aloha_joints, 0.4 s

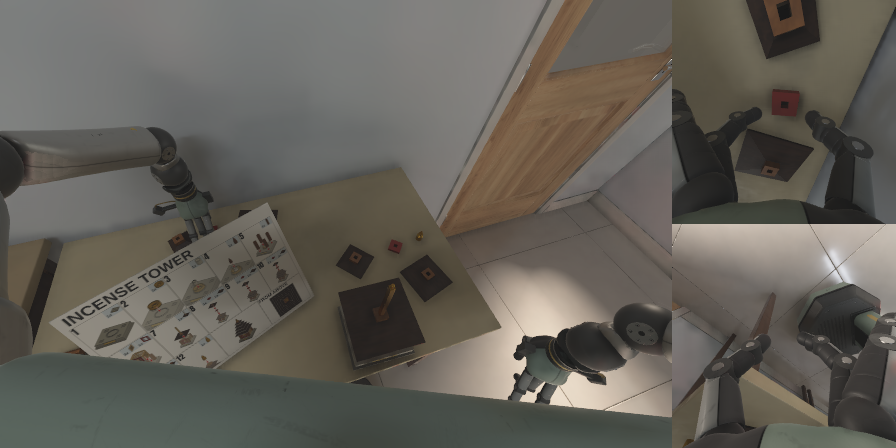R joints 66 86 -115 120 -45 -24 -49, 262 -420 5, 0 1 -100, -96 28 0, 30, tips 0 -25 145, 23 101 131, 0 23 146, -23 100 131. L joints 88 47 -126 69 -54 11 -40, 566 442 44, 0 0 -100, 92 40 0, 51, tips 0 35 145, 23 -103 129, 0 -34 146, -23 -103 129. Torso joints 803. Base. Camera 126 6 739, 57 5 -82, 9 -100 0
[1.534, 0.823, -2.197, 1.207, -0.937, 0.194, -0.704, 0.40, 0.000, 0.035, 0.145, 0.023, -0.103, 0.129, 0.000, -0.034, 0.146, -0.023, -0.103, 0.129, 1.145, 1.495, -2.012, 2.091, -0.783, -0.412, -0.862, 0.23, 0.000, -0.025, 0.145, 0.023, 0.101, 0.131, 0.000, 0.023, 0.146, -0.023, 0.100, 0.131, 0.803, 0.000, 0.000, 0.000]

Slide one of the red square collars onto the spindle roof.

[1.482, 0.796, -2.194, 1.156, -0.900, 0.200, -0.711, 0.30, 0.000, 0.027, 0.145, 0.023, -0.102, 0.129, 0.000, -0.026, 0.146, -0.023, -0.103, 0.129, 1.145, 1.495, -2.012, 2.091, -0.783, -0.412, -0.862, 0.23, 0.000, -0.024, 0.145, 0.023, 0.103, 0.129, 0.000, 0.023, 0.146, -0.023, 0.103, 0.128, 0.803, 0.000, 0.000, 0.000]
